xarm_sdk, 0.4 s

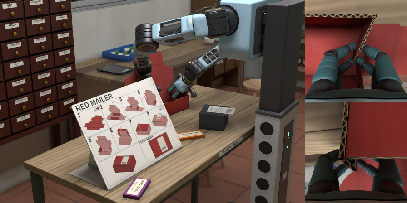R 444 -63 44, 63 -12 -77, 18 98 -1, 7, tips 18 -12 126, 19 11 125, -19 8 127, -19 -12 128. L 449 133 20, -17 3 -99, 18 98 0, 0, tips 19 9 131, 19 -6 131, -19 -6 130, -19 8 130. Base. Camera -692 1664 739, 56 -76 -33, -81 -59 -1
right.set_servo_cartesian([443.6, -63.1, 44.2, -179.0, 39.9, 170.3])
right.set_gripper_position(52)
right.move_thumb(18.1, -12.4, 126.3)
right.move_index(18.6, 10.6, 125.3)
right.move_middle(-18.6, 8.3, 126.6)
right.move_ring(-18.6, -12.5, 128.1)
left.set_servo_cartesian([449.5, 133.0, 20.2, 180.0, -9.9, 169.7])
left.set_gripper_position(0)
left.move_thumb(18.9, 8.9, 131.1)
left.move_index(18.6, -6.1, 130.6)
left.move_middle(-18.6, -5.7, 129.8)
left.move_ring(-18.6, 8.3, 129.8)
base.move(0.0, 0.0, 0.0)

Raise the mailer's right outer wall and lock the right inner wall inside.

right.set_servo_cartesian([446.1, -65.3, 32.6, -179.5, 48.9, 170.5])
right.set_gripper_position(0)
right.move_thumb(18.2, -2.5, 122.6)
right.move_index(18.6, -3.7, 119.9)
right.move_middle(-18.6, -12.7, 113.6)
right.move_ring(-18.6, 10.2, 114.9)
left.set_servo_cartesian([447.8, 133.1, 10.4, 180.2, -11.1, 169.8])
left.move_thumb(18.9, -0.8, 126.9)
left.move_index(18.6, 4.0, 125.3)
left.move_middle(-18.6, 5.5, 125.3)
left.move_ring(-18.6, -4.3, 124.5)
